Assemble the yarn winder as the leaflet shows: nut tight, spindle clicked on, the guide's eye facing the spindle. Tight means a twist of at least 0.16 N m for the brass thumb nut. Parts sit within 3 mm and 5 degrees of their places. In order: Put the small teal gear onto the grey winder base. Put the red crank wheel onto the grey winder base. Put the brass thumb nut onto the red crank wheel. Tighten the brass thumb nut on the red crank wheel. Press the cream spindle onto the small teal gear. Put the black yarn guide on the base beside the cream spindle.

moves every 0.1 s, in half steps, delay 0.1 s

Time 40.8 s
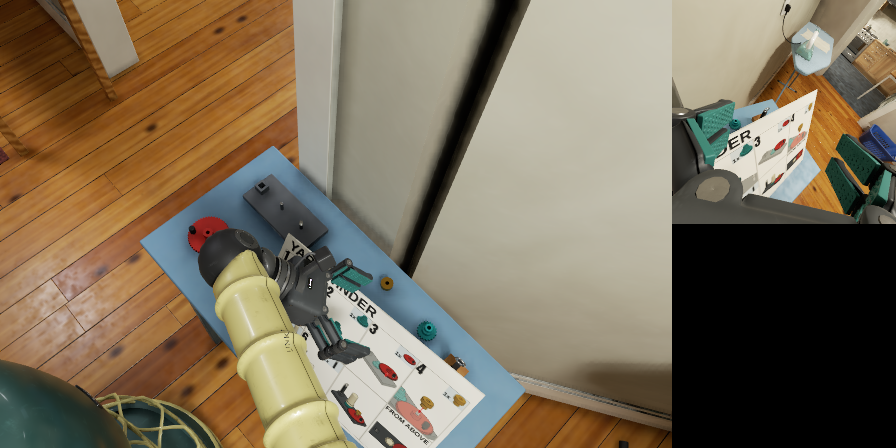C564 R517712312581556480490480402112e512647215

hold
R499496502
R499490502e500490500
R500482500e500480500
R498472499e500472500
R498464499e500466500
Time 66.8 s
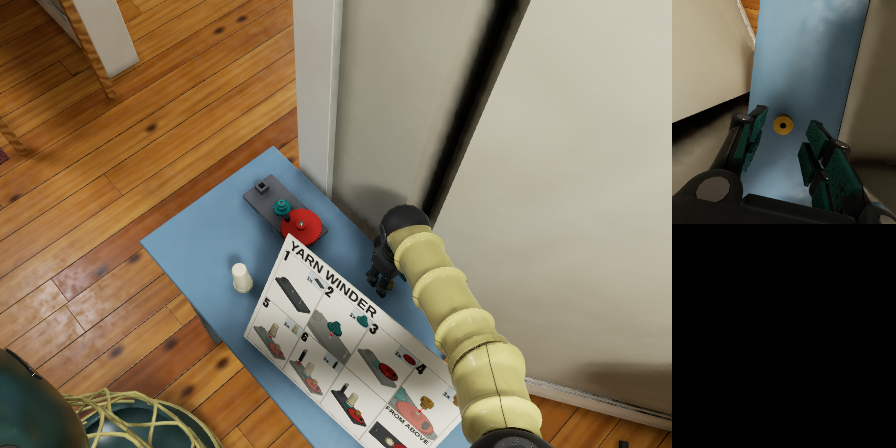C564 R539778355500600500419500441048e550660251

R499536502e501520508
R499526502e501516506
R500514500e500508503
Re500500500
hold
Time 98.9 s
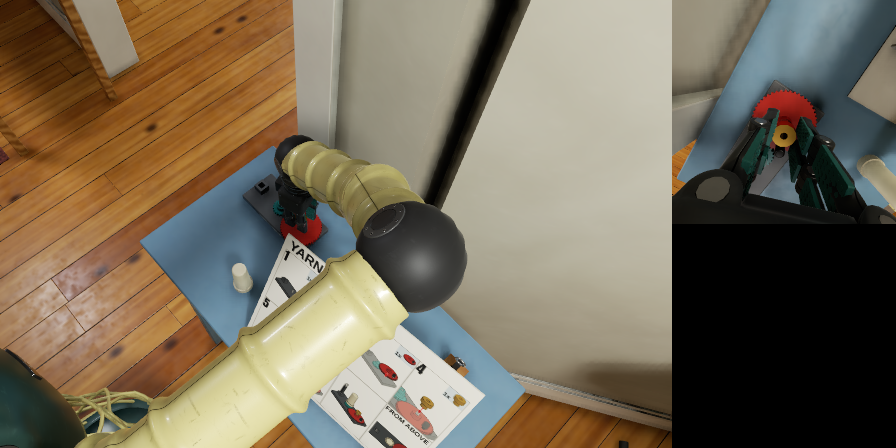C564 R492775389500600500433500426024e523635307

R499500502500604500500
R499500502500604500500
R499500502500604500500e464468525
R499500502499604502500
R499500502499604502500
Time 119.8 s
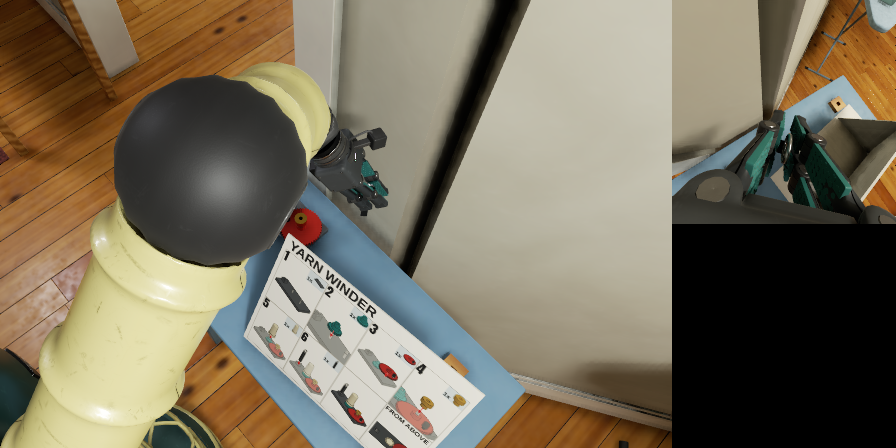C564 R520717374550586497495499400011e482578298

R424524577500470500500
R422528576500468500500e464518553
R419534573502468501500
R420536569502468501500
R423542566502468501500
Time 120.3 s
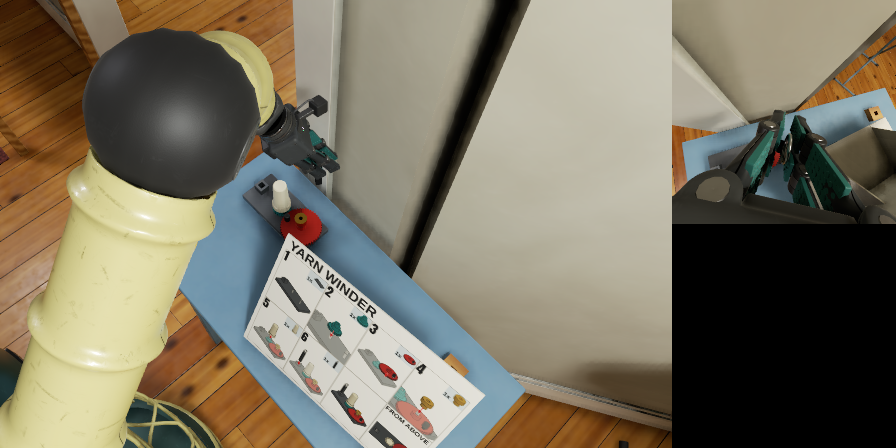C564 R498725395549587511523499403011e473583313

R425552563502468501500
R425560560502466501500
R430568554502466501500
R436576546503468500500e463546560
R447588537503472500500e462552562
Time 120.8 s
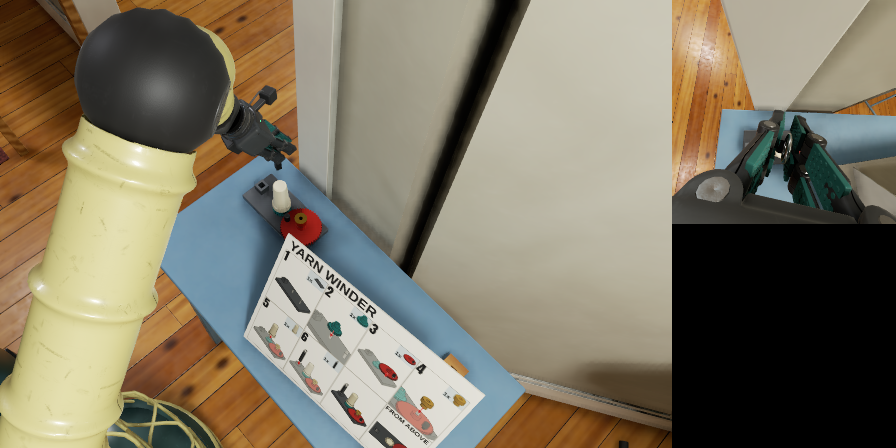C564 R478741411543587525551499414011e465595328

R457594527500474500500e497566554
R473588517500480500500e535572536
R489576507502486501500e534562528
R497556500502492501500
R500532500
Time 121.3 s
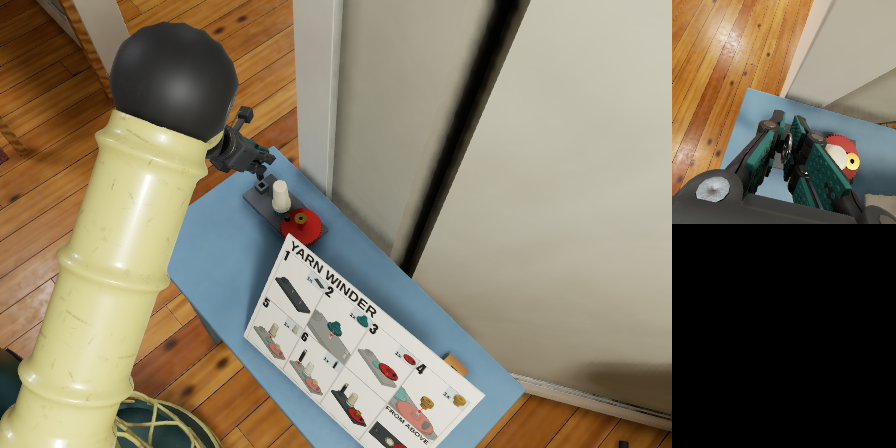C564 R470763416537587533567500425011e468611339

R497516500500498500500
hold
hold
hold
R500502500
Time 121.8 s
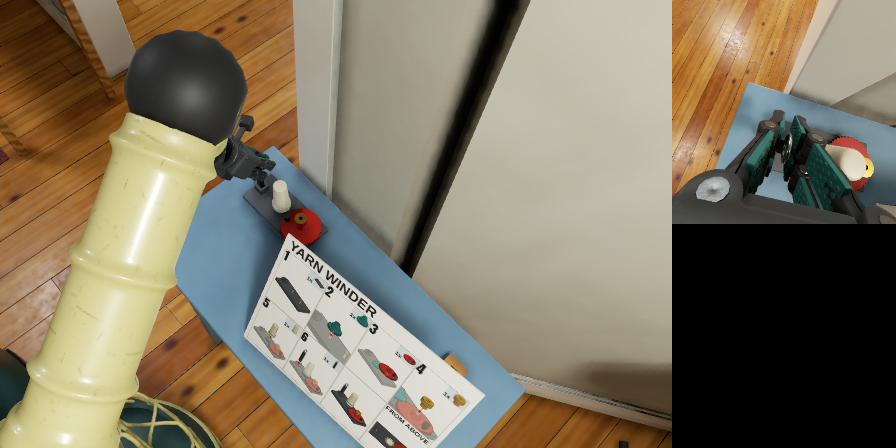C564 R470766416537587533567500426011e468612340

R499506502
R499510502
R500512500
R500512500
R498512499
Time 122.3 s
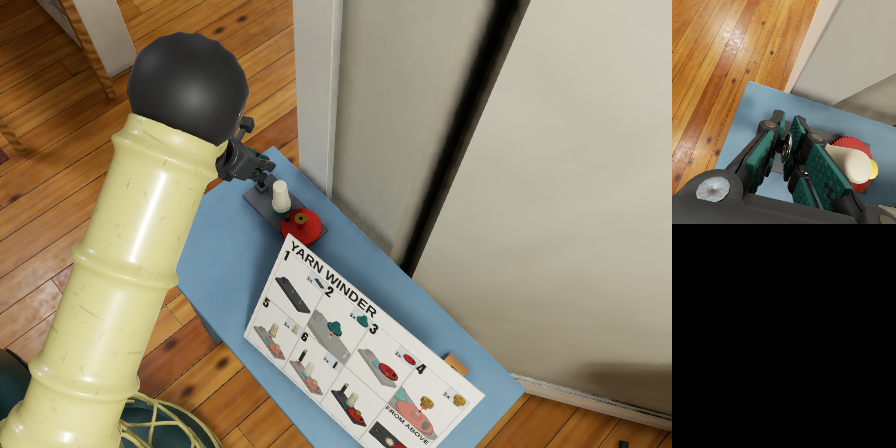C564 R470769416537587533567500426011e469615341

R498508499500498500500
hold
hold
R500506500
R500512500
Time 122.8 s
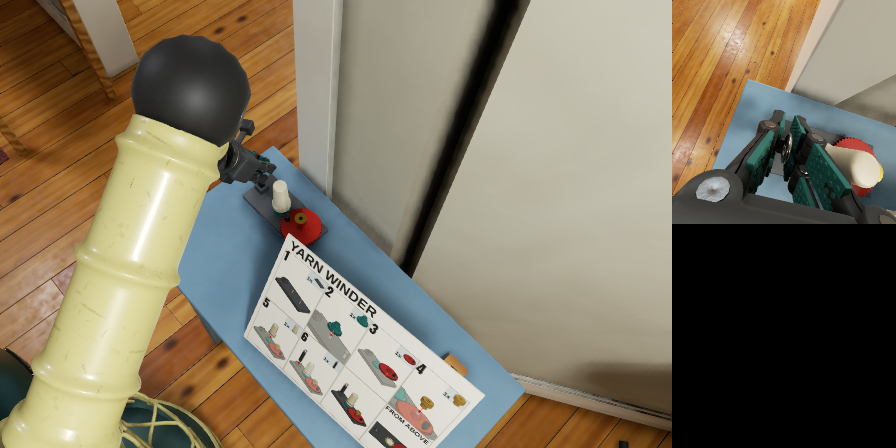C564 R470770416537586534568500427011e469616341

R500512500
R500510500500500500523
hold
R500502500
R500500500
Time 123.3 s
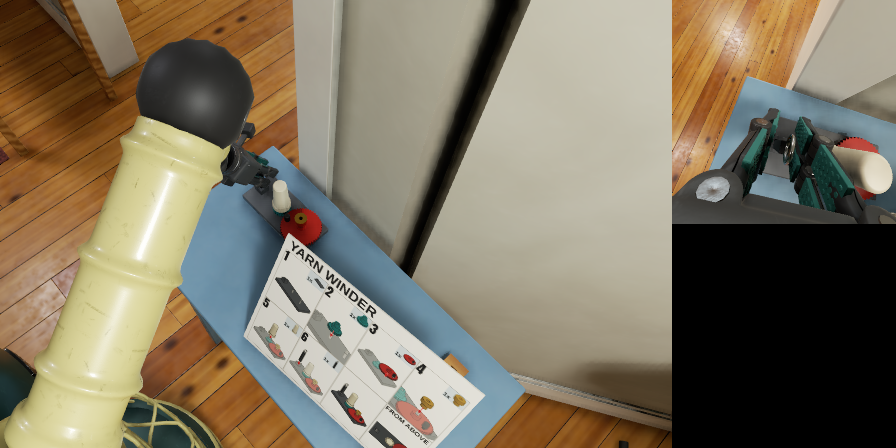C564 R470773416537587534568500427034e469618342

hold
hold
hold
hold
hold
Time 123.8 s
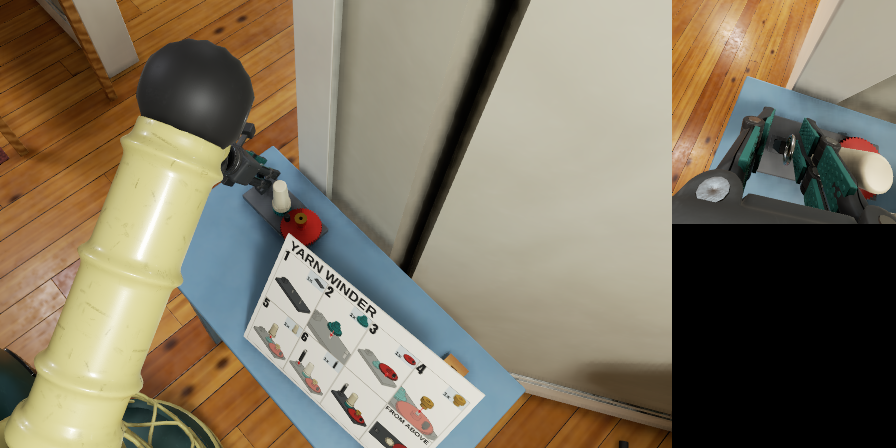C564 R470773416537587534568500427034e470618342

hold
R500480500
R500458500e490466484
R498444499e487454479
R495436496500500500536
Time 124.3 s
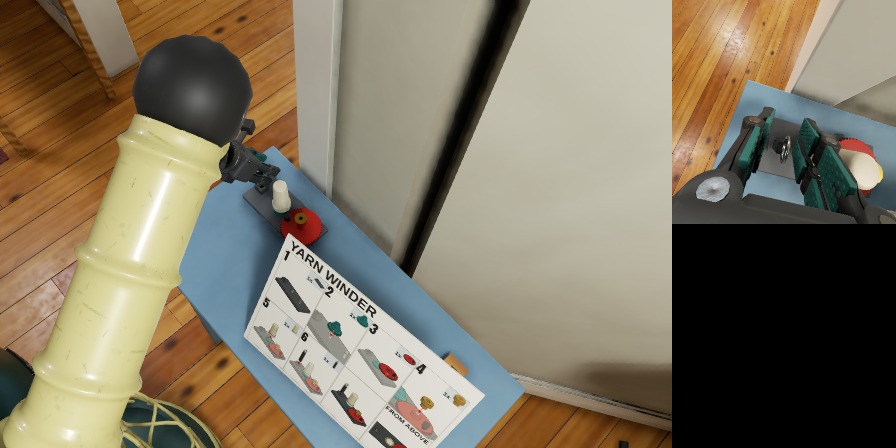C564 R470767416537587534568500427034e468612339

R485426487
R472422474
R463428467
R458440463
R464458468e475456474
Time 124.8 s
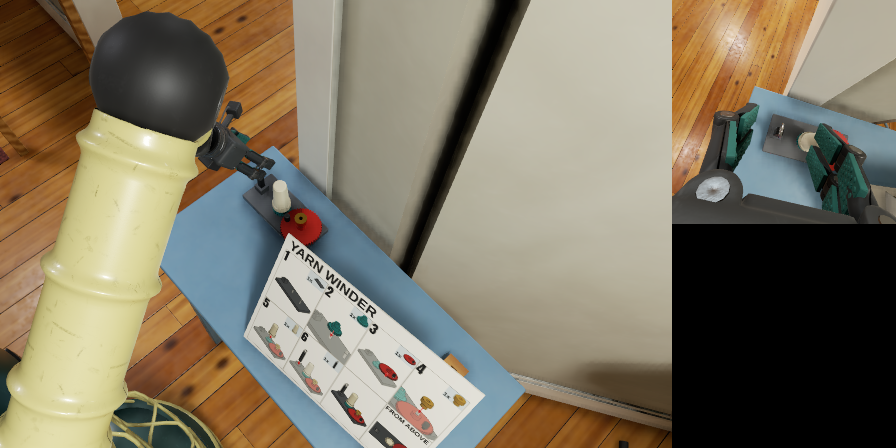C564 R463748410537586534568500427070e464595329

R473474476
R485488487
R495496496
hold
hold
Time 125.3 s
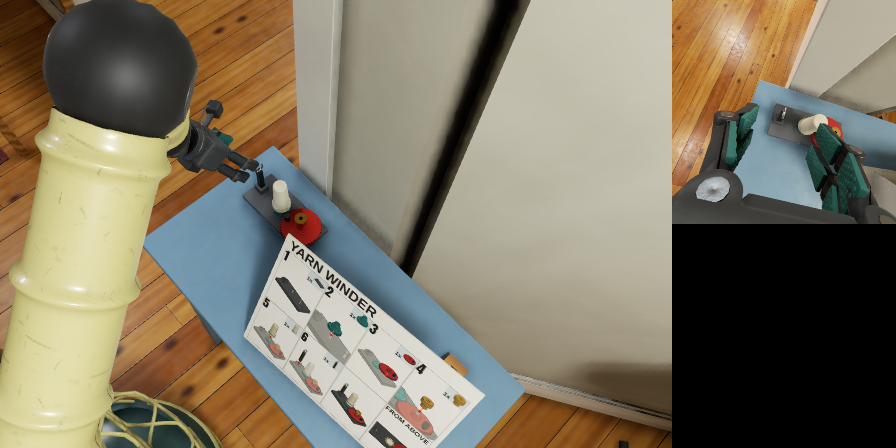C564 R459743406537587534568500427070e461591327

hold
hold
hold
hold
hold
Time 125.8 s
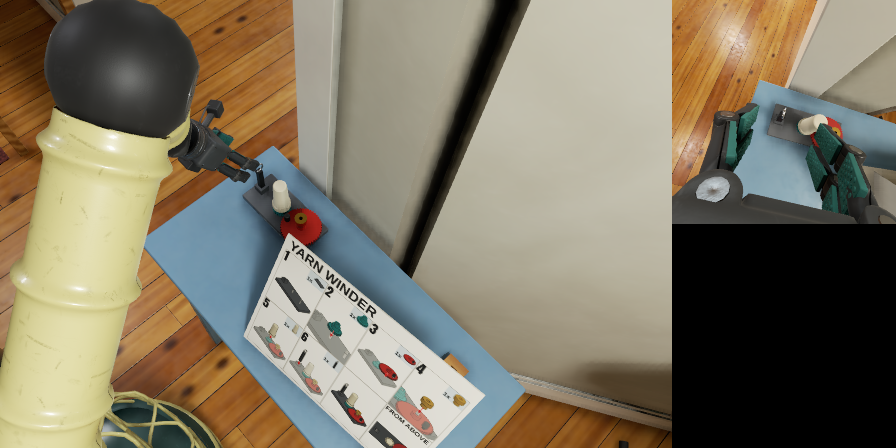C564 R459743406537587534568500427070e461591327

hold
hold
hold
hold
hold
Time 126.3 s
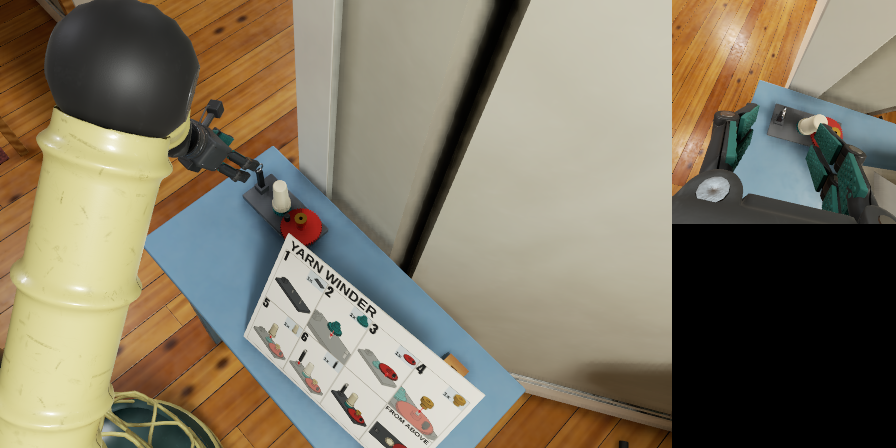C564 R459743406537587534568500427070e461591327

done
